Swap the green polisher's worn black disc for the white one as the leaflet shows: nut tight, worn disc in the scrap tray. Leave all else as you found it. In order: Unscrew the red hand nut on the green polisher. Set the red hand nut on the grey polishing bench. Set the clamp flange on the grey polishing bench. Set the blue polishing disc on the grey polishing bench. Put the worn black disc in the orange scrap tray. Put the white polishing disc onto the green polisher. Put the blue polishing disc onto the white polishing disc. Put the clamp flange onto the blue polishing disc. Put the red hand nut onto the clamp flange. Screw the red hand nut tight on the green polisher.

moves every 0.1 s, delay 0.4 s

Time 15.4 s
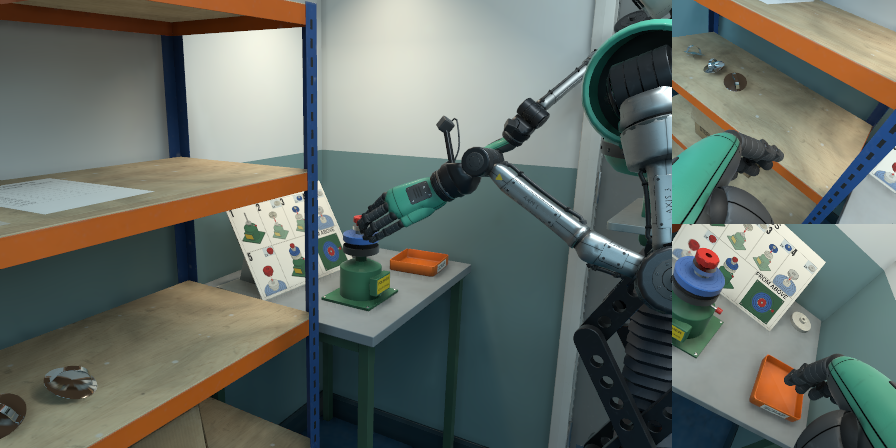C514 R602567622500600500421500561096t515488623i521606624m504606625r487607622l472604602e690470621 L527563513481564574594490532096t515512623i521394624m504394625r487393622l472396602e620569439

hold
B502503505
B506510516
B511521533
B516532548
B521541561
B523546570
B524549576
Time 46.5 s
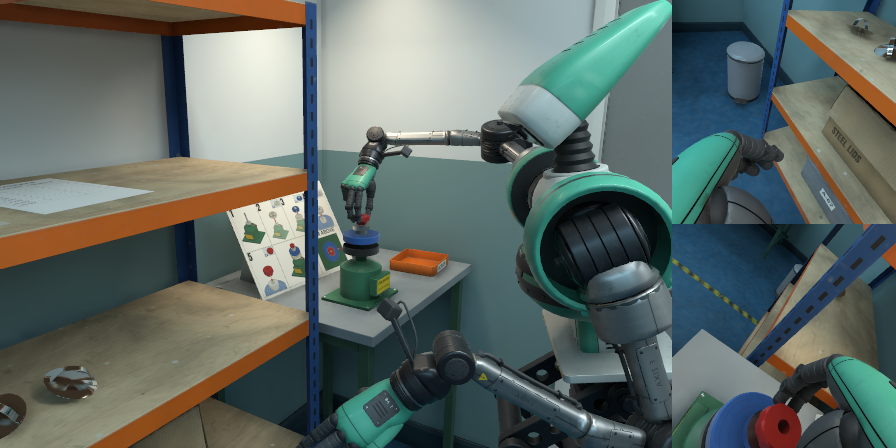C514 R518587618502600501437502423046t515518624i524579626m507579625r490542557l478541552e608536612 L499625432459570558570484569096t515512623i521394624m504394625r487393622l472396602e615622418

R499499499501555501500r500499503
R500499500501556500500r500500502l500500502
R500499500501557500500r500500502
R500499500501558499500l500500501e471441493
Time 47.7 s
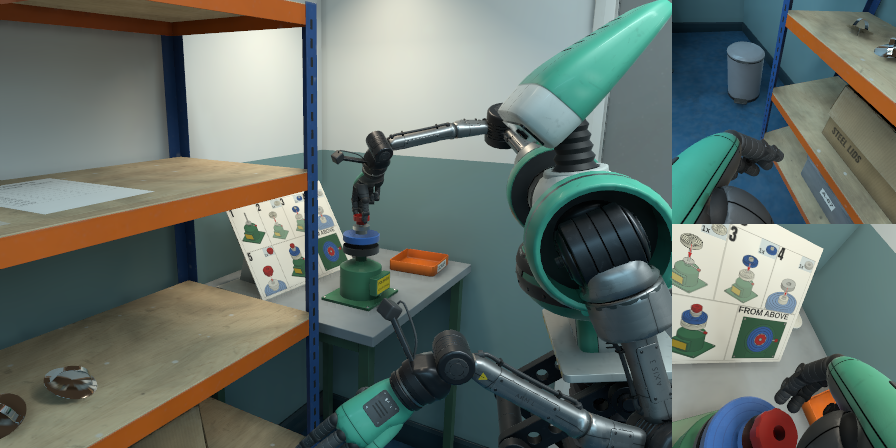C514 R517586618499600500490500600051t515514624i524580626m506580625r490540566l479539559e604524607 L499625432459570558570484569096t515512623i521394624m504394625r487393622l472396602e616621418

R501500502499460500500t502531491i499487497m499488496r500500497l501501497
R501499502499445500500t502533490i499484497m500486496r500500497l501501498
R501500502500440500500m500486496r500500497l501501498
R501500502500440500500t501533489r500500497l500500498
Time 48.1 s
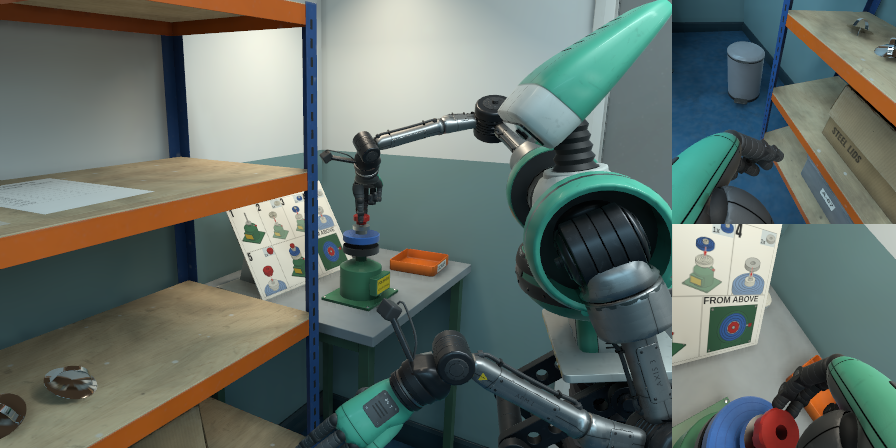C514 R517586617500600500507500600039t515519625i523573625m507573625r490540565l478539559e598521604 L499625432459570558570484569096t515512623i521394624m504394625r487393622l472396602e616621418

R501500501500441501500t500533489i498485496r500500497l500500498
R500500501500442501500t499533489l500500498
R500500501500443501500t498532490r500501497l500501498
R501501501500444500500
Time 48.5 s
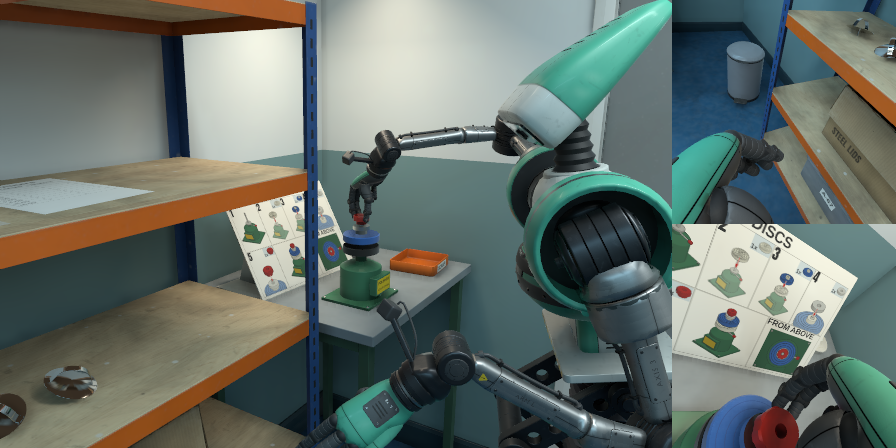C514 R517586617501600499446501584036t517521625i524572625m506571624r490540561l479540555e615533611 L499625432459570558570484569096t515512623i521394624m504394625r487393622l472396602e615621418

R501501502500446500500t498530490i498485496m500487496l500501499e492479500
R501501502500447500500t499529491r499501499l500501499
R501500503499446500500t499528491
R501499503499445500500r500501499
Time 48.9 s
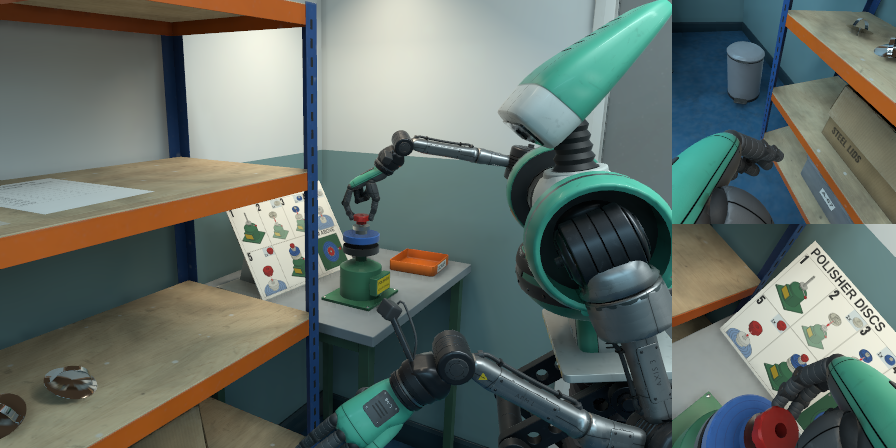C514 R517586617501600500402501521036t517521624i524572625m506572625r490540558l479540553e624552614 L499625432459570558570484569096t515512623i521394624m504394625r487393622l472396602e615621418

R500499502499443501500m500485495r500502499
R500498501500441501500t500528491i498483496m500484495
R500498501500439501500
R499497500500441500500
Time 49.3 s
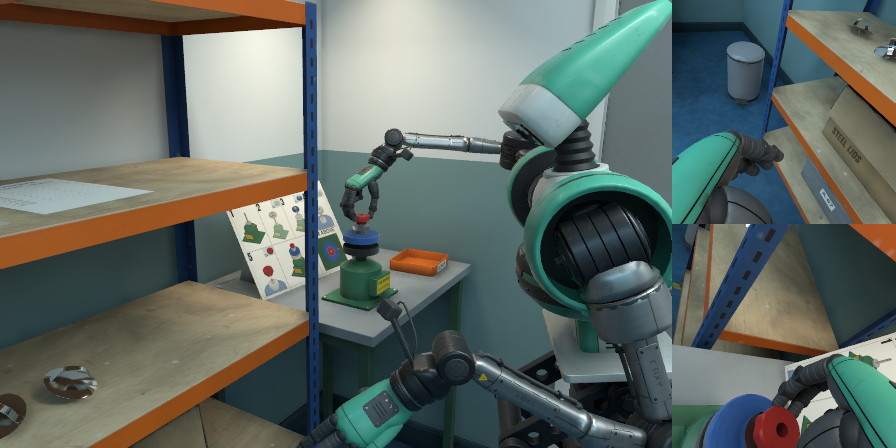C514 R518586617501600500414501450036t515523624i524573625m506573625r490542556l478542551e617540613 L499625432459570558570484569096t515512623i521394624m504394625r487393622l472396602e616621418

R499496500499460500500
R500495500499482499500
R501495500t504528491i497485496
Rt504525493i497486497m500485495
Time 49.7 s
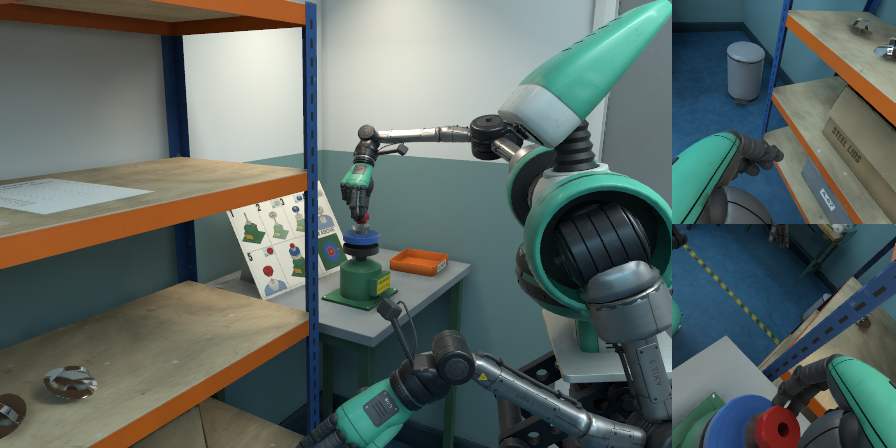C514 R518585618500600501476501403036t513523624i525573625m506574625r490543556l478542551e595533608 L499625432459570558570484569096t515512623i521394624m504394625r487393622l472396602e616621418

Rt504519496i498489498m500489497
Rt503520495
hold
R503494501500501500500
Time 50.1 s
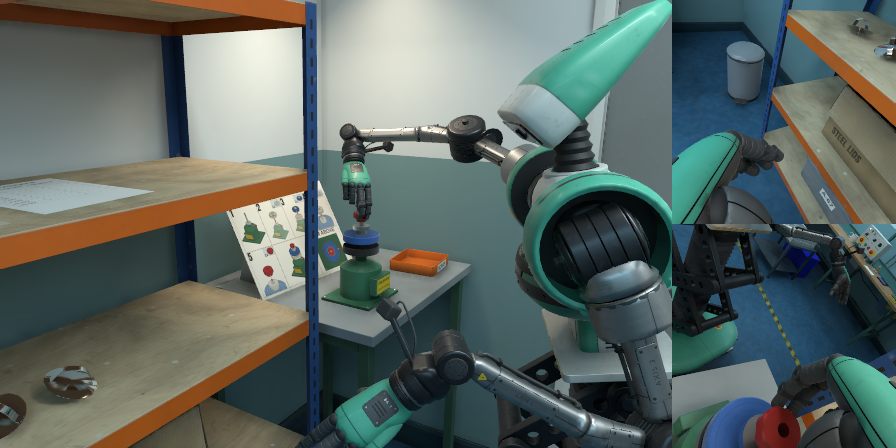C514 R517584618500600500511500401036t512522624i525572625m506574625r490543556l478542551e583533603 L499625432459570558570484569096t515512623i521394624m504394625r487393622l472396602e615621418

R507484501500503500500
R518481503500507500500t503522494m499489496
R536489506500512500500
R551503509500516500500
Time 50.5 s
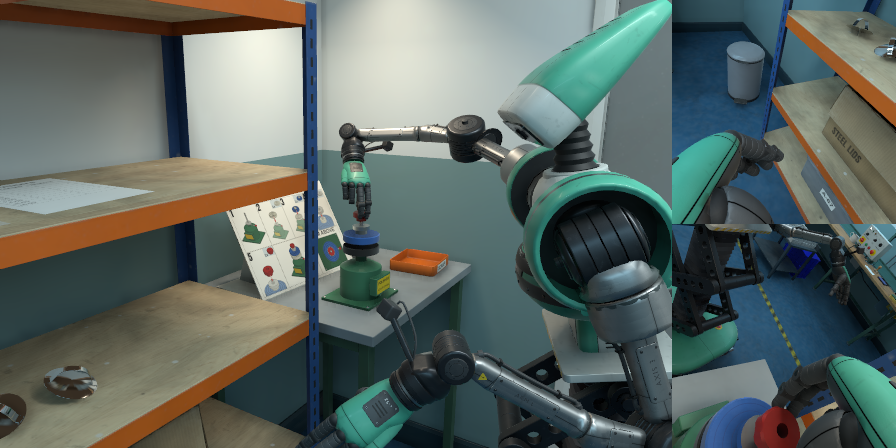C514 R517584617501600500511500401036t514521624i524572625m507573625r490543556l478542551e583533603 L499625432459570558570484569096t515512623i521394624m504394625r487393622l472396602e615621418

R556514509500517500500t502523493i498488497m500488496
R553523508499517500500t502527492i498486497m500487496
R546532507499517500500t503530490i498484496m500485495
R538541505499517500500t503531490
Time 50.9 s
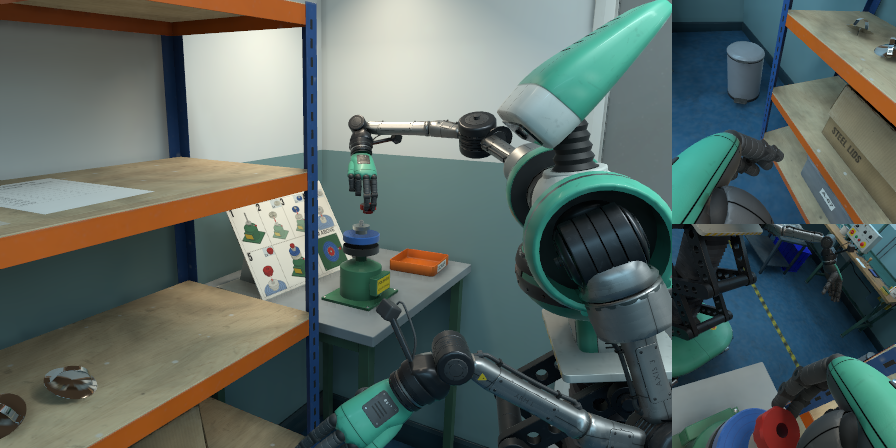C514 R524579619501600500502500400036t514522624i524572625m506573625r490543556l478542551e593531607 L499625432459570558570484569096t515512623i521394624m504394625r487393622l472396602e615621418

R531548504500518499500
R525553503500518499500e530561486
R519556503500517499500e527546483
R515556502500517499500e524537482
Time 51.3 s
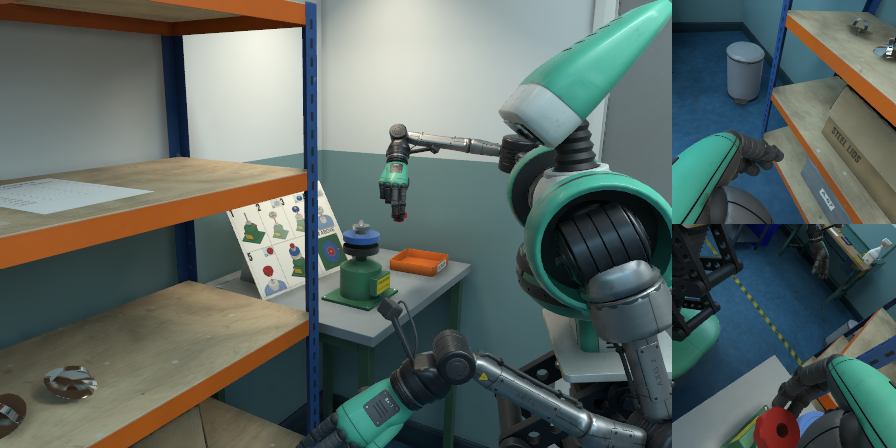C514 R545587622500600500478500402036t514522624i524572625m506573625r490543556l478542551e621548614 L499625432459570558570484569096t515512623i521394624m504394625r487393622l472396602e616621418

R512557501500517500500e522531482
R510555501500516500500
R507550501500513500500
R504540501500509500500
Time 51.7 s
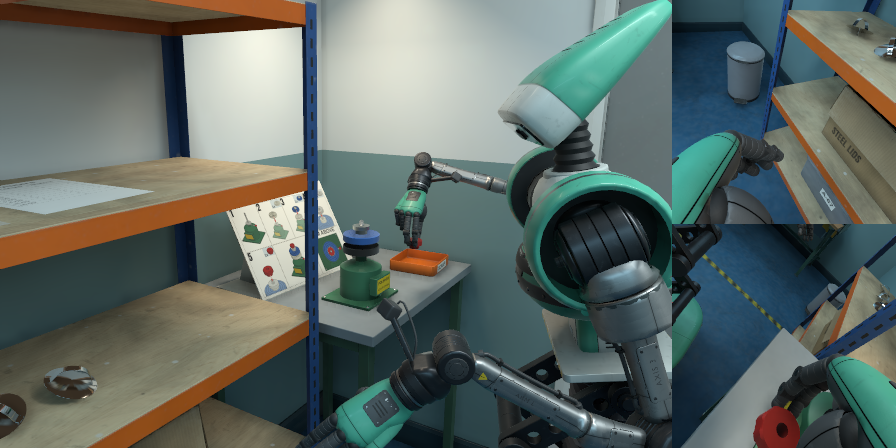C514 R555608624500600500455500411035t514522624i524572625m506573625r490543556l478542551e635573609 L499625432459570558570484569096t515512623i521394624m504394625r487393622l472396602e615621418

R502529500
R501517500t502518496i498491498m500491498
Rt500502500i500499500m500499500
Rt500499500i500501500m500501500
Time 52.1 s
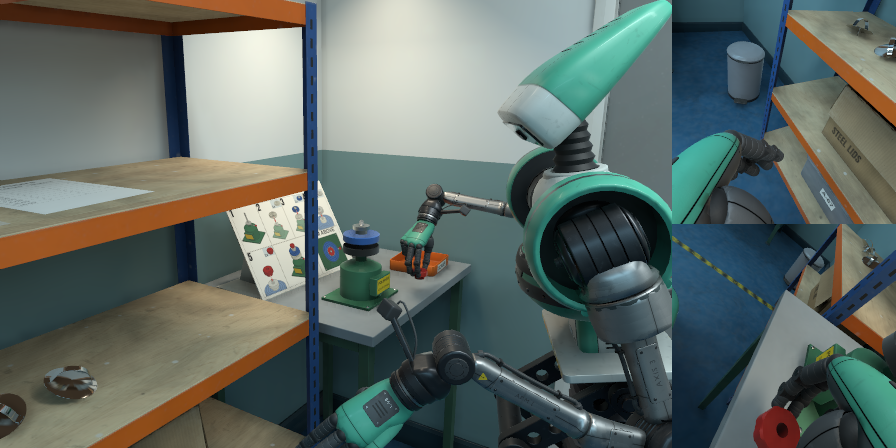C514 R560630625500600500437500422035t514522624i524572625m506573625r490543556l478542551e642584603 L499625432459570558570484569096t515512623i521394624m504394625r487393622l472396602e615622418

Rt500499500i500502500m500502500
R500500500t500499500i500502500m500502500
Rt500498500i500502500m500502500
Rt500492500i500507500m500507500r500499502l500499501
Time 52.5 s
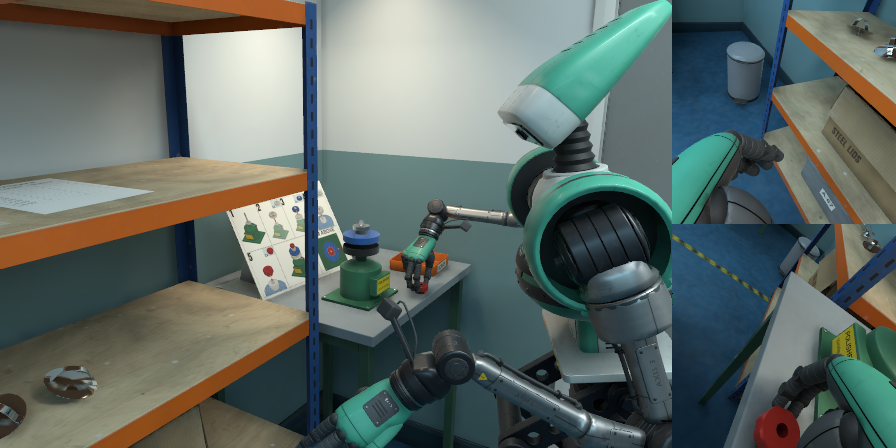C514 R560638625500600499434500425037t514521624i524573625m506573625r490543556l478542551e643586601 L499625432459570558570484569096t515512623i521394624m504394625r487393622l472396602e615622418

Rt501492500m500507500r500498506l501498505
Rt501495500m500504500r500499504l500499503
R500494500r500497504l501498503
R500481500r500498504l500499504
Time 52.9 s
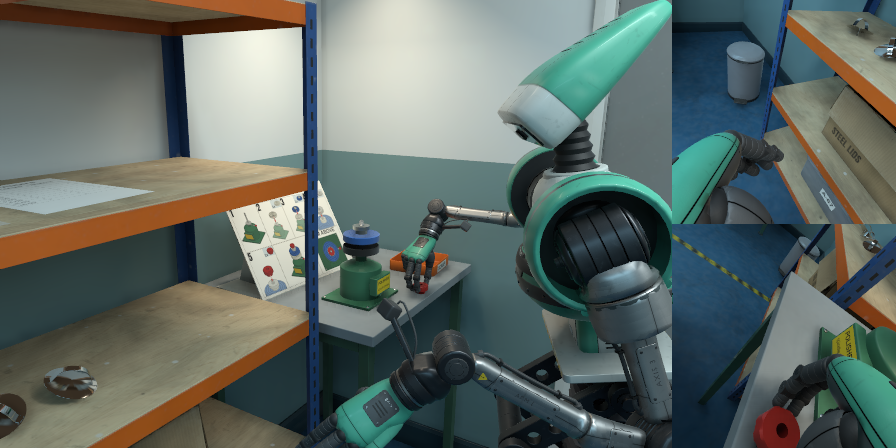C514 R560638625500600500434500425042t514519624i524575625m506576625r490543556l478542551e643586601 L499625432459570558570484569096t515512623i521394624m504394625r487393622l472396602e615622418

R501468500501503501500
R502460499504509504500
R504458499506514506500t500499500i500501500m500501500r500500502l501500502e520505486
R506458499507516508500
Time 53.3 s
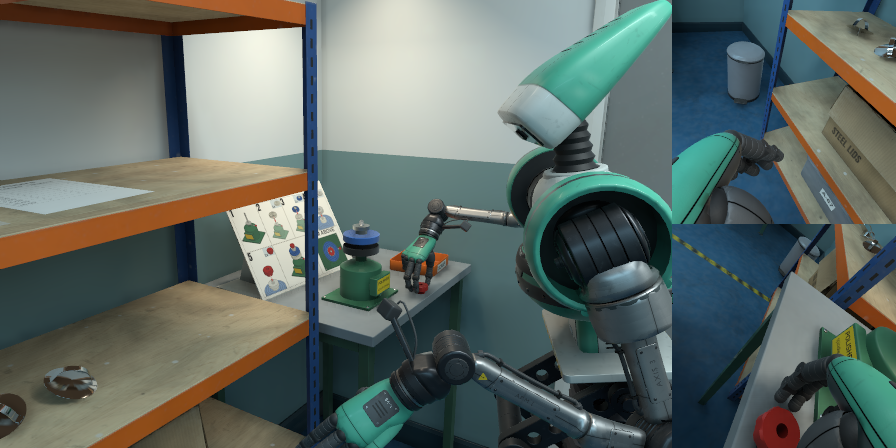C514 R560637625500600500434500425055t515512624i524581625m506582625r490541561l478540555e643586601 L499625432459570558570484569096t515512623i521394624m504394625r487393622l472396602e615622418

R506459500507516509500r500501501
R506461500507516510500r500501501
R506461499506515510500
R506461499506515510500
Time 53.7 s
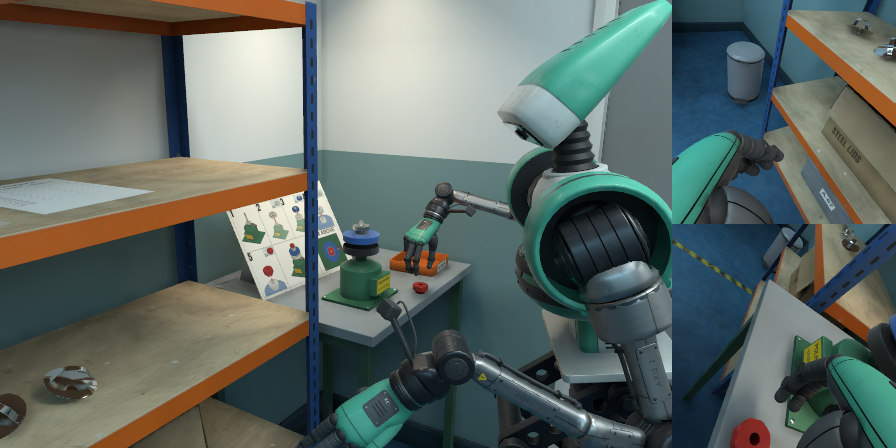C514 R561623625496600505426500432055t515511624i524582625m506582625r490539565l478539559e647587598 L499625432459570558570484569096t515512623i521394624m504394625r487393622l472396602e615622418

R505459499505515511500
R504458499504516511500
R499456499502517510500e501502497
R492454499499517508500e497493509
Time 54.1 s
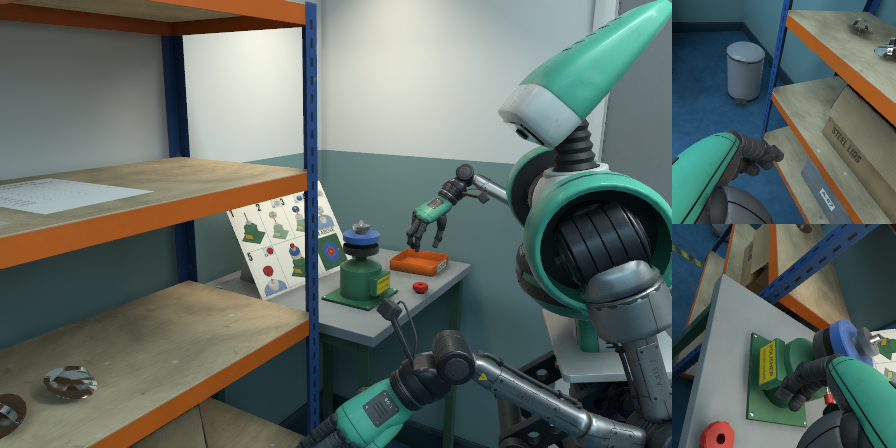C514 R563607625484597516414495450057t515511624i524582625m506583625r490540566l479539560e654592591 L499625432459570558570484569096t515512623i521394624m504394625r487393622l472396602e616621418

R481457497496518506500
R469468495494518504500
R460480495492518502500
R457492494490517499500
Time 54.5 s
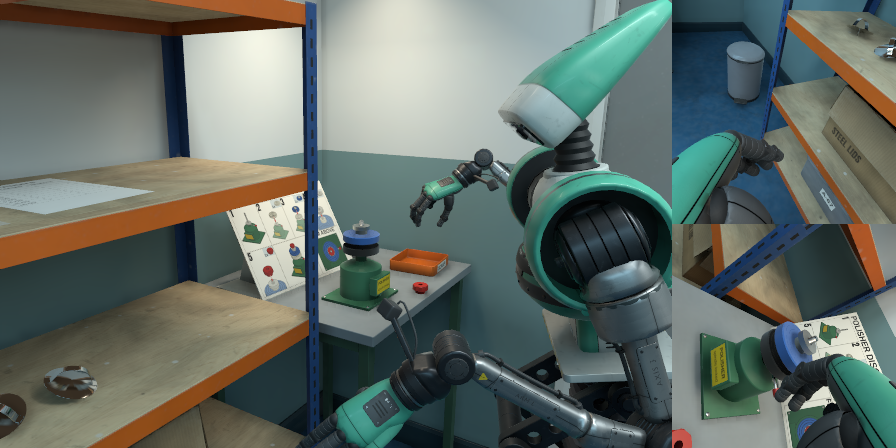C514 R564590625475593526406483470057t515511624i524582625m506583625r490540566l479539560e656595587 L499625432459570558570484569096t515512623i521394624m504394625r487393622l472396602e616621418

R457499495489516497500
R458503495489515495500
R459504495489515495500
R459504495489516494500
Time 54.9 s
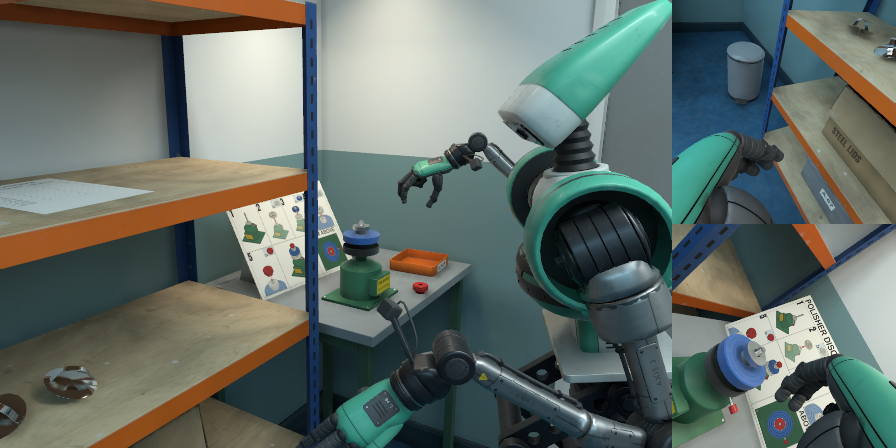C514 R553576623476594525403477495057t515511624i524582625m506583625r490540566l479539560e651588596 L499625432459570558570484569096t515512623i521394624m504394625r487393622l472396602e615621418

R459505495490516494500
R459507495491516493500
R464513496492515494500
R474519497494513496500
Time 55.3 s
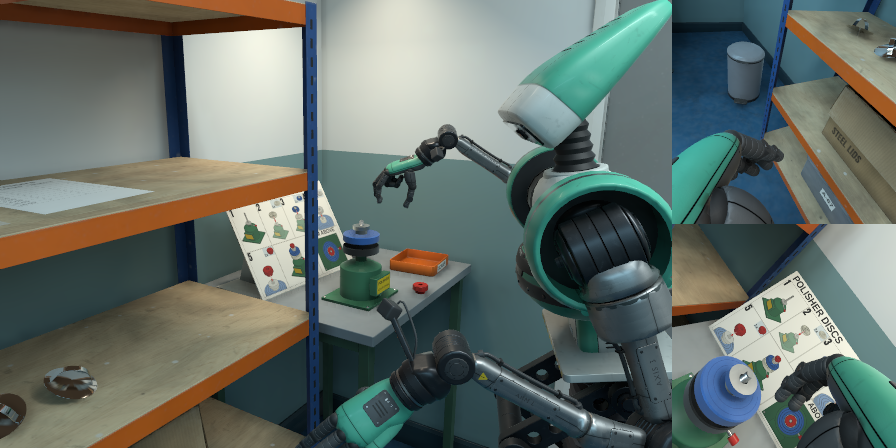C514 R537577621486598514403484519057t515511624i524582625m506583625r490540566l479539560e640574607 L499625432459570558570484569096t515512623i521394624m504394625r487393622l472396602e615621418

R486519499497509498500
R495512500499505499500
hold
hold
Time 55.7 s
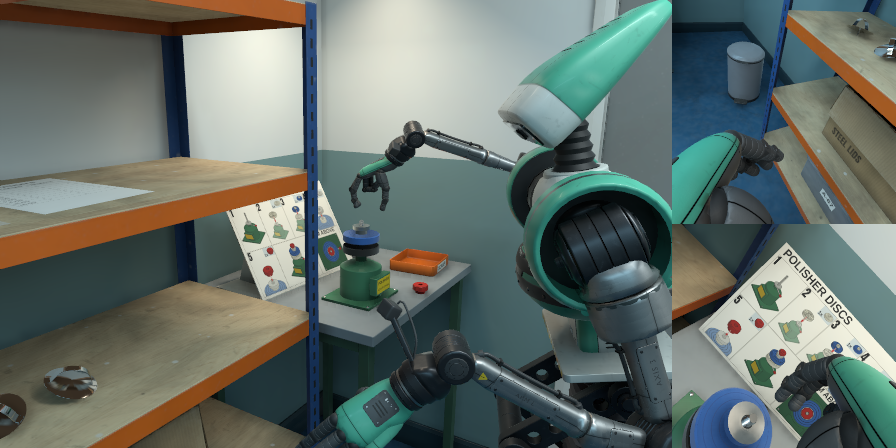C514 R521579618498600503409497541057t515511624i524582625m506583625r490540566l479539560e627555614 L499625432459570558570484569096t515512623i521394624m504394625r487393622l472396602e616621418

R500500500
R500501500
R500509500
R500519499
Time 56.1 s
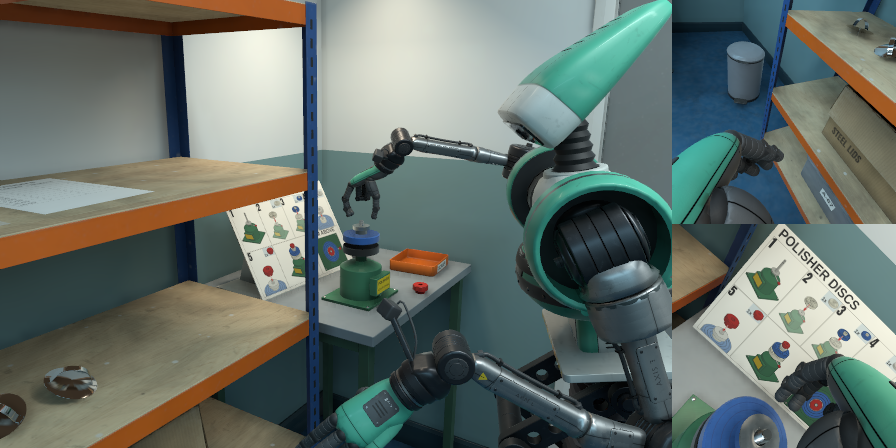C514 R517584618500600500413500549057t515511624i524582625m506583625r490540566l479539560e623551614 L499625432459570558570484569096t515512623i521394624m504394625r487393622l472396602e615621418

R499521499
R500516500t500502500i500498500m500498500
R500508500500499500500t500508500i500492500m500492500
Rt500502500i499499500m500498500
Rt501512499i499494500m500495499r500500498l500500498
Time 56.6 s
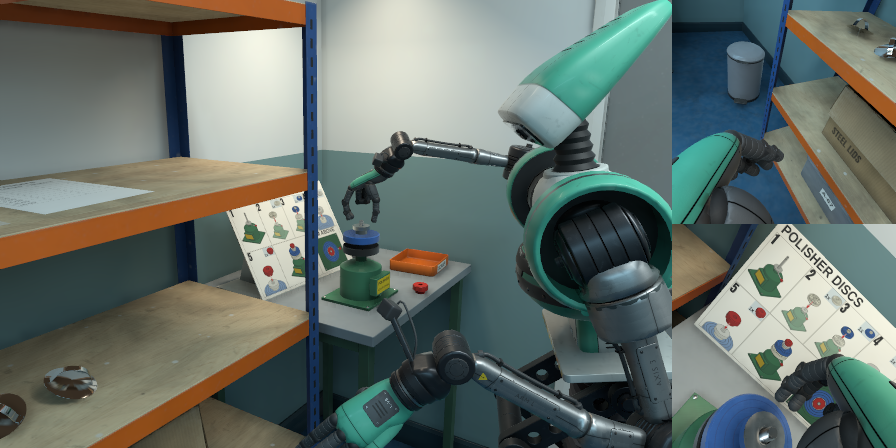C514 R517588617500600500413500549057t515511624i524582625m506583625r490540566l479539560e623551614 L499625432459570558570484569096t515512623i521394624m504394625r487393622l472396602e615621418

Rt500503500i500496500m500497500r500500499l500500499
R500499500500501500500t500504500i500495500m500495500r500500501l500500501
Rt500497500i500499500m500496501r500500501l500500501
Rt500508499i499496499m500497499
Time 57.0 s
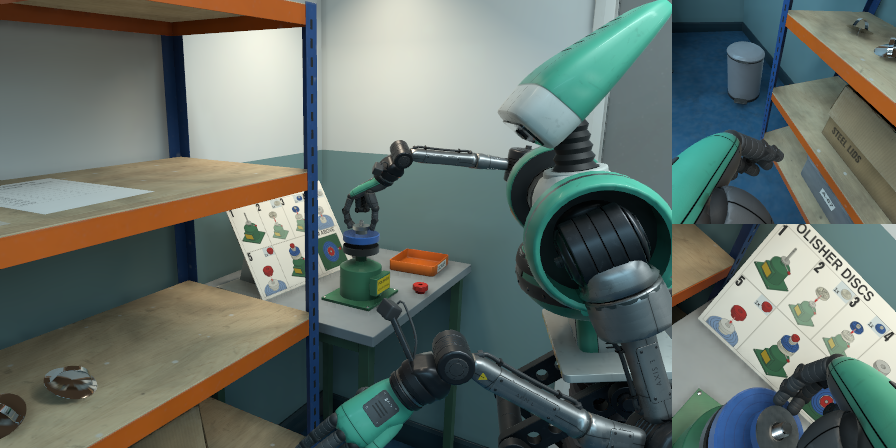C514 R517592617500600500412500548047t515515625i524577625m506578625r490540566l479539560e624552614 L499625432459570558570484569096t515512623i521394624m504394625r487393622l472396602e615621418

Rt502522495i499490498m500493497r500500497l500500497
R500500500t503534490i499485496m500488495l501500497
R500493500i499484496m500487496r500500497
R500480500t503532490i498483496m500486496r500500497l501501497
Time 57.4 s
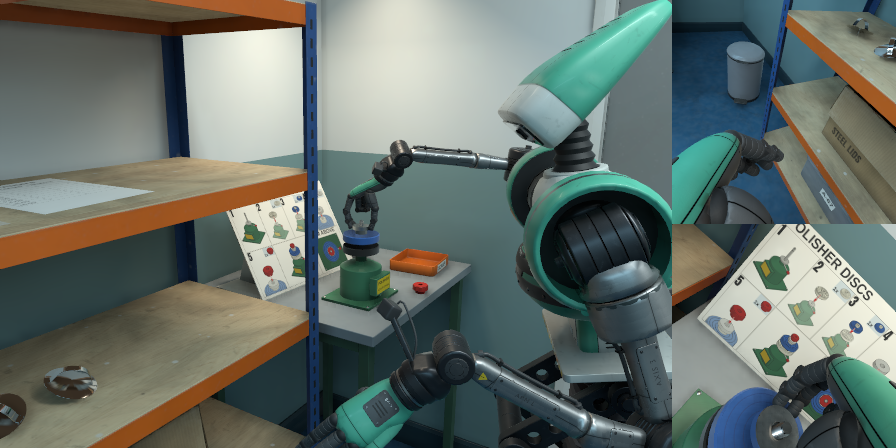C514 R517592617500600500413500549042t515517625i524575626m506574625r490540566l479539560e623552614 L499625432459570558570484569096t515512623i521394624m504394625r487393622l472396602e615621418

R496468493r500500497
R489465479500499500500t503529492i498484497m500487497r500500497l500500498
R481474464t503526493i499486497m500489497r500500497l500500498e479475500
R477491454500499500500t503522495i499488498m500491497l500500498
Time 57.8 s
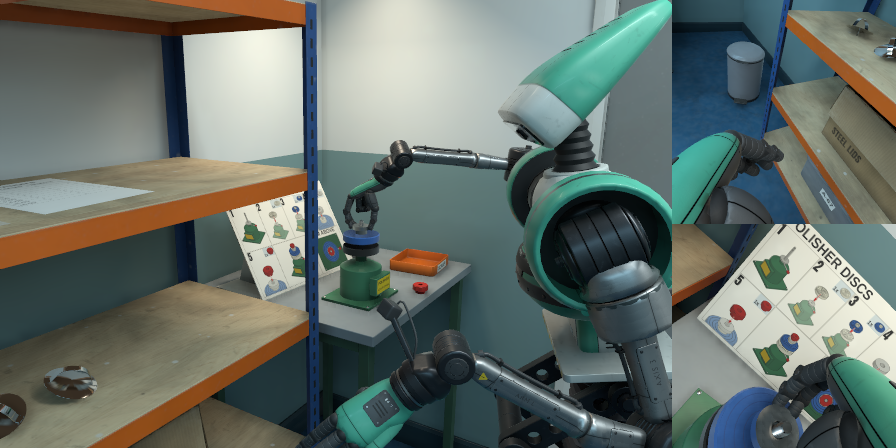C514 R517592617500600500413500549038t515521624i524574625m506573624r490540563l479539557e623552614 L499625432459570558570484569096t515512623i521394624m504394625r487393622l472396602e615621418

R476512452499498500500t502519496i499490498m500492498r500501497l500501498
R479530458t502516497i499491499m500493498l500501498
R484545468500499500500t501515497m500494498
R489554478500499500500i499492498r499501499l500501499
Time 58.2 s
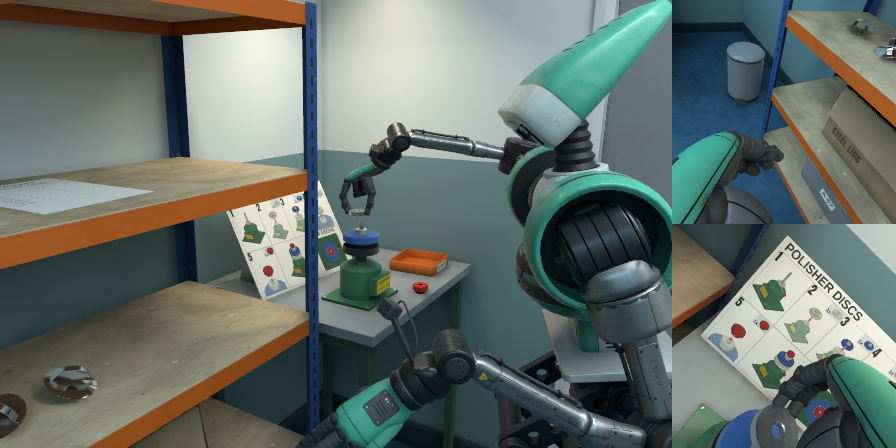C514 R514580610500600500412500548038t515520624i524574625m506573625r490540560l479540554e618545614 L499625432459570558570484569096t515512623i521394624m504394625r487393622l472396602e615621418

R493559485e482506499
R496561490500498501500t502516497i498491498r499502499e485510500
R497561492t502520495i498489498m499492497e482512499
R497561494500498501500t502523494i498488498m499491497e478505496
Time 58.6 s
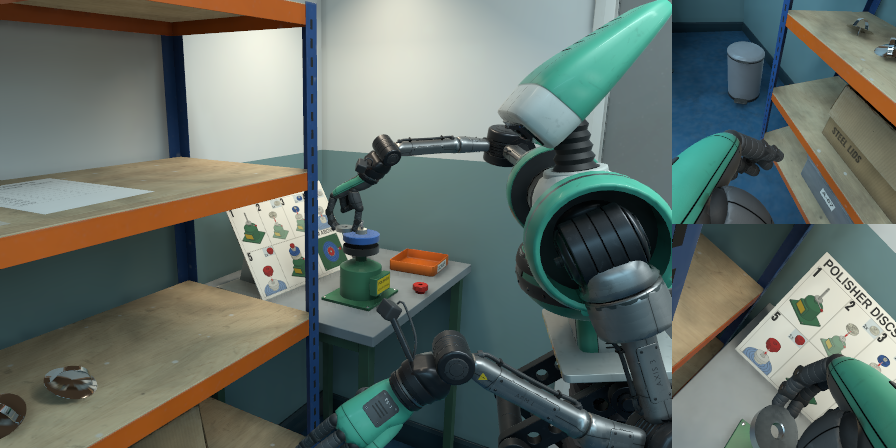C514 R505590593501600500412500547039t515520624i524574626m507573625r490541557l479541552e607538612 L499625432459570558570484569096t515512623i521394624m504394625r487393622l472396602e615621418

R497559494t502524494i499487498m500490497e472497492
R498553496t502525493i499486497e470495490
R499544498e472498490
R500533500t502524494e478498491
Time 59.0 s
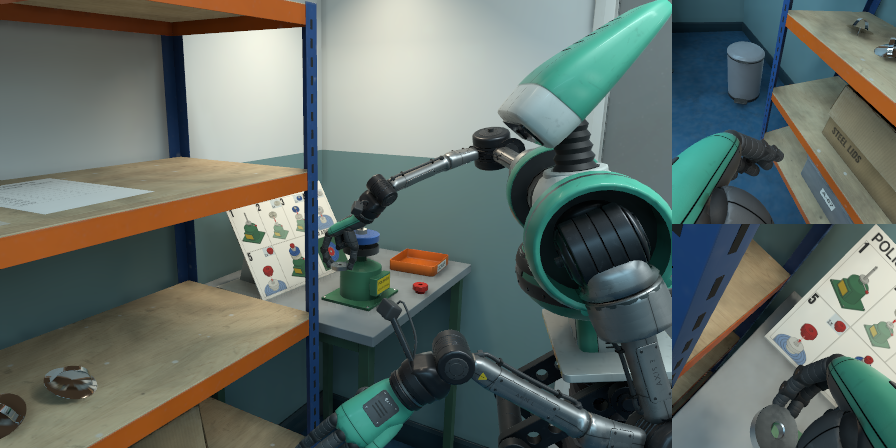C514 R503614588500600500411500545039t516520624i524574625m506573625r490542556l478542551e600541611 L499625432459570558570484569096t515512623i521394624m504394625r487393622l472396602e615621418

R501520501t501513498i499492499m500494499e485497493
Rt500501500i500499500m500499500
Rt500499500i500501500m500501500
Rt500499500i500502500m500502500
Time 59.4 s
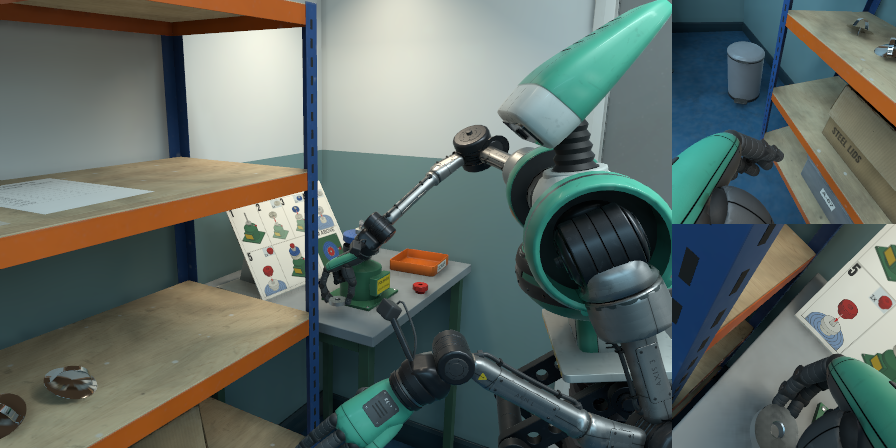C514 R502636586501600500410501544038t516520624i524574625m506573625r490543556l478542551e588540608 L499625432459570558570484569096t515512623i521394624m504394625r487393622l472396602e615621418

Rt500499500i500502500m500502500
Rt500498500i500503500m500502500
Rt500491500i500508500m500507500r500498502l500499501
Rt500490500i499509500r500498506l500499503
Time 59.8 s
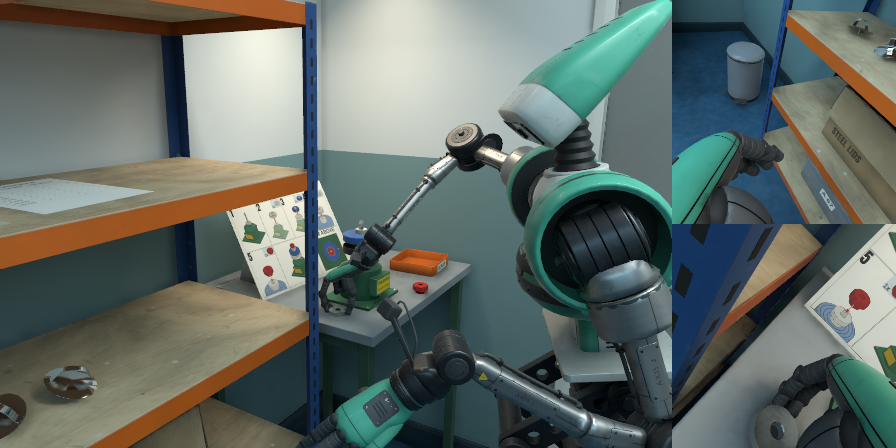C514 R502640586500600500410500544041t516518624i524575626m507574625r490543556l478542551e584539606 L499625432459570558570484569096t515512623i521394624m504394625r487393622l472396602e616621418

Rt499491500i499508500r500500505l500499503
R500494500t499495499r500500503l501499506
R500480500t499500500i500502499r500500502l501500503
R499464499501500502500t500502500i500498500r500500502l500500503
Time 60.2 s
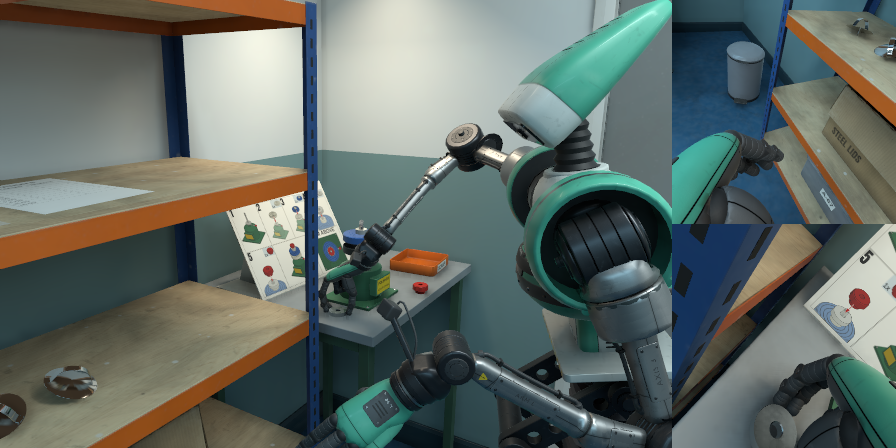C514 R502640586500600500410500544047t516516624i524579626m507578625r490542556l478541551e584539606 L499625432459570558570484569096t515512623i521394624m504394625r487393622l472396602e616621418

R500451497505500508500t500503500i500497500r500500502l500500502
R501444495508500513500t500506500i500495500m500495500r500499504l501499503
R501442494509501516500i500495500l501499502
R500442493510501517500t500505500i500495500m500495500
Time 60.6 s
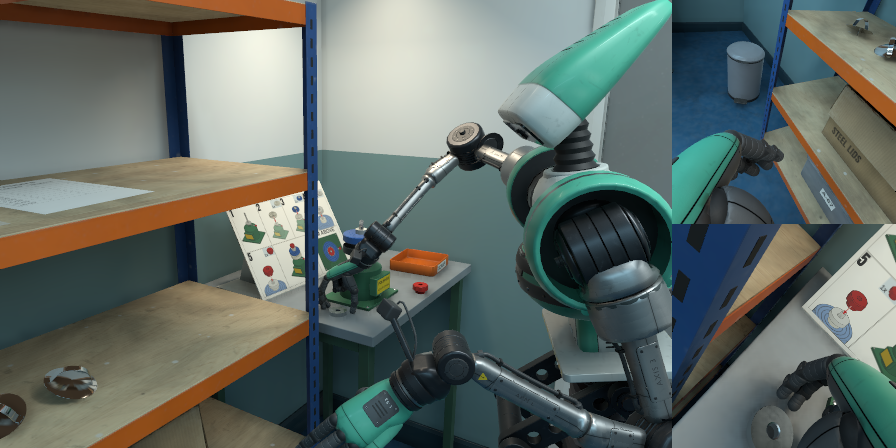C514 R502638586500600500410500544062t515508624i523587625m507582625r490541562l478540557e585538606 L499625432459570558570484569096t515512623i521394624m504394625r487393622l472396602e616621418

R499442493510501517500t500504500i500495500
R500441497508501514500i500498500m500498500
R503440503505502509500t501512499i500494500m500494499r500500498l500500498
R507444515501502502500t500501500i500499500m500499500r501500500l500500499
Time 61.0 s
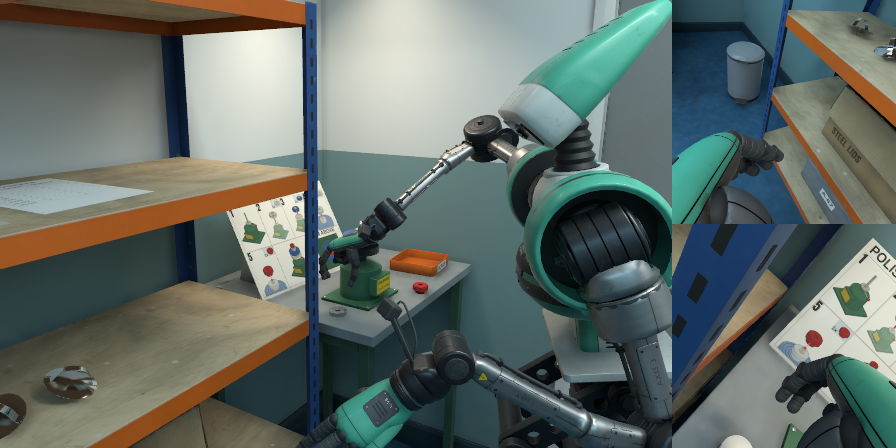C514 R502617585485598508412483544052t515513624i523582625m507579625r490540566l479539560e596534609 L499625432459570558570484569096t515512623i521394624m504394625r487393622l472396602e616621418

R513453529497501495500m500502500r500500501
R518467542493501490500r500500501l500500501
R522482549491501486500
R523494551490501483500
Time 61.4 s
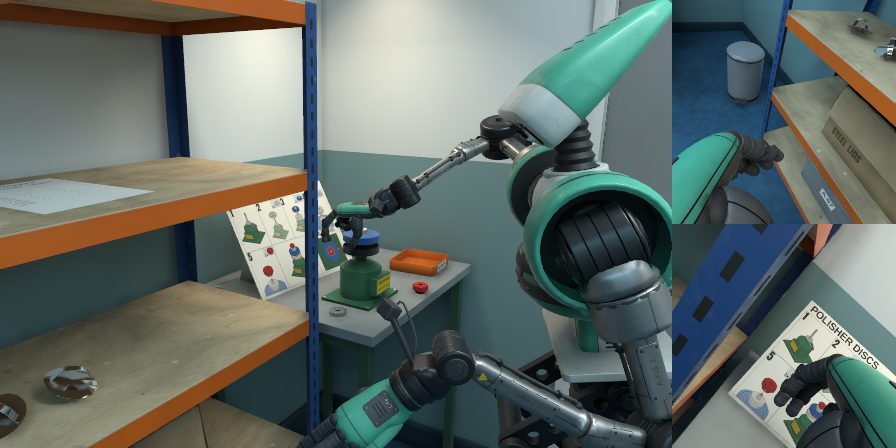C514 R501593584467592519418461542042t515519624i523577625m507575625r490540566l479539560e606533611 L499625432459570558570484569096t515512623i521394624m504394625r487393622l472396602e616621418

R522502551490501482500
R519508543491500485500
R514515530494500489500
R508516517497501494500
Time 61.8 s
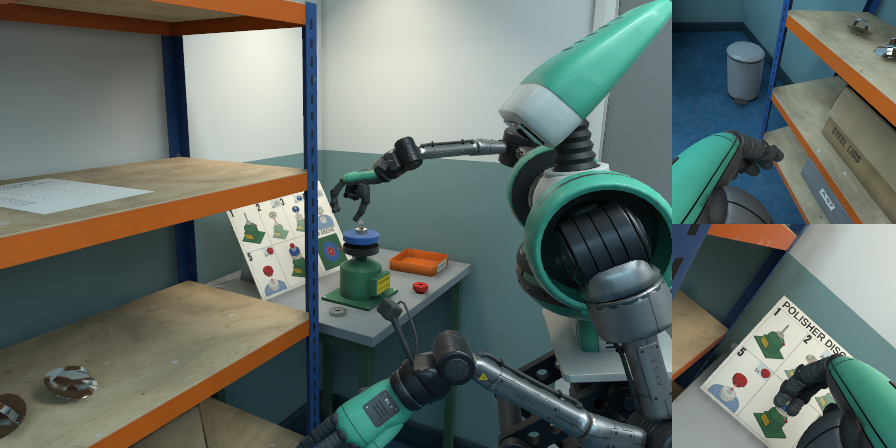C514 R508579599477597513415474546044t515518624i523577625m507577625r490540566l478539559e620541613 L499625432459570558570484569096t515512623i521394624m504394625r487393622l472396602e616621418

R503510507500501497500
hold
hold
hold
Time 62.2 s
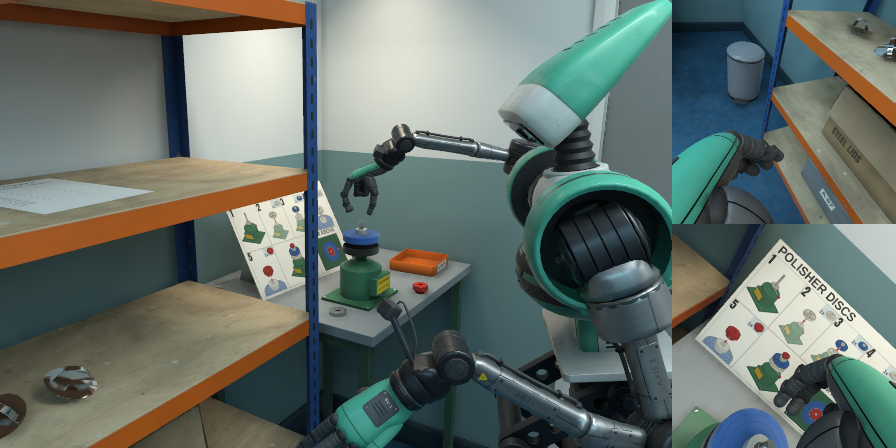C514 R516582615498600500412498548044t515517624i523577625m507577625r490540566l478539560e623548614 L499625432459570558570484569096t515512623i521394624m504394625r487393622l472396602e616621418

hold
R500509500
R500519500
R501525500
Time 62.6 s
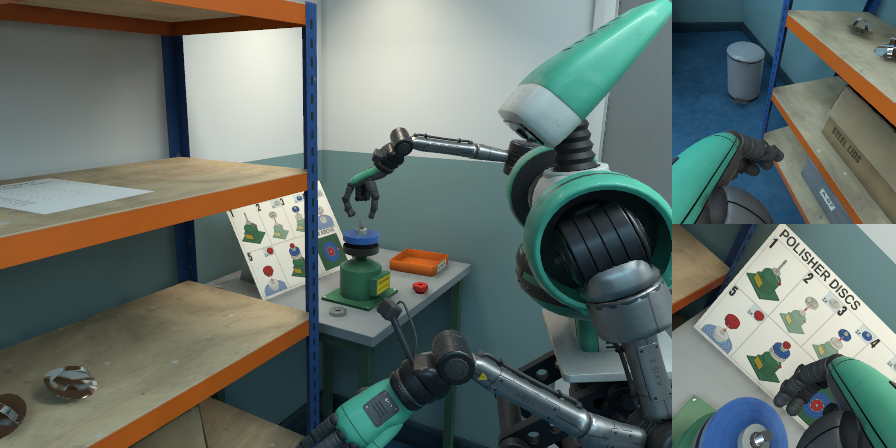C514 R517584617500600500413500549044t515517624i523577625m507577625r490540566l478539560e623548614 L499625432459570558570484569096t515512623i521394624m504394625r487393622l472396602e616621418

R500522500
R500516500
R500510500
R500505500
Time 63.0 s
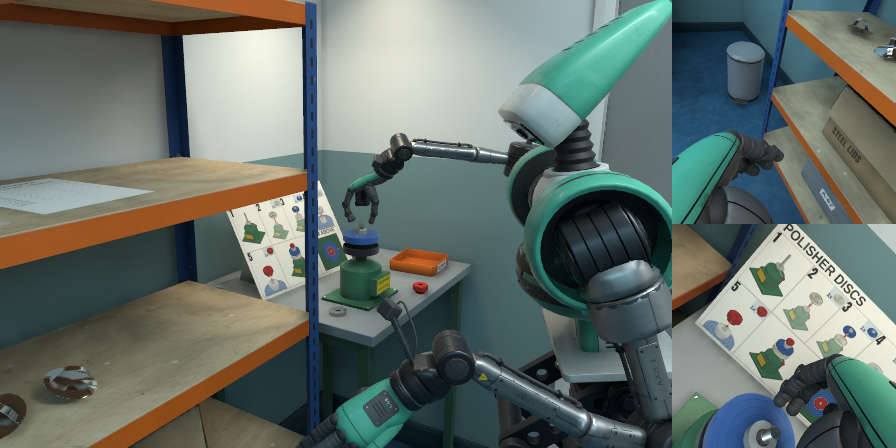C514 R517589617500600500413500549044t515517624i523577625m507577625r490540566l478539560e623549614 L499625432459570558570484569096t515512623i521394624m504394625r487393622l472396602e616621418

hold
hold
R500500500500499500500t500503500i500498500m500498500
R500498500t500509500i500492500m500492500
